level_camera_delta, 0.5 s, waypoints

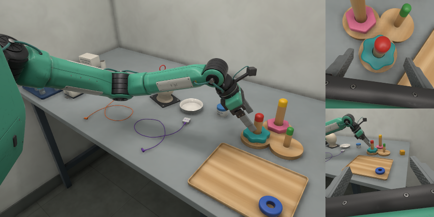R 132 381 160, 38 7 92, 91 -17 -37, 110. L 263 519 712, 59 80 -10, -18 0 -98, 95. Camera 610, -4 54 84, 100 7 0

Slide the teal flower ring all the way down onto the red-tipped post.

R500500500 L454421508500500500500
